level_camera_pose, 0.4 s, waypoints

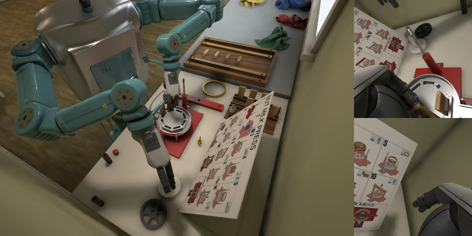R -69 483 216, 1 100 0, 38 -1 -92, 96, tips 15 -12 123, 21 105 125, 4 106 125. L -63 550 536, -14 98 17, -28 -20 94, 3, tips 14 -37 124, 21 -54 126, 4 -56 125. Base. Camera 1482, -5 78 63, 100 6 0
R483621304501600500538499408096t500500500i500500500m500500500 L484638384486598517472480594003t500500500i500500500m500500500 B500500500

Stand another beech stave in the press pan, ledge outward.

Ri500501499 L485638384486598515465481592000t501487496i499510496m500504498
